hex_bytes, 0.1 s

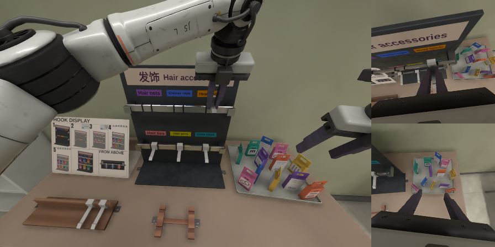R 386 264 260, 11 91 39, 96 0 -27, 73. L 92 176 388, 2 91 42, 100 0 -5, 13. Base. Head 2 33. Camera 585, 0 55 84, 100 0 0

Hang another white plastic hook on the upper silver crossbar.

8008008008008008006ED7F480181780181C7FFF1D800800800800800
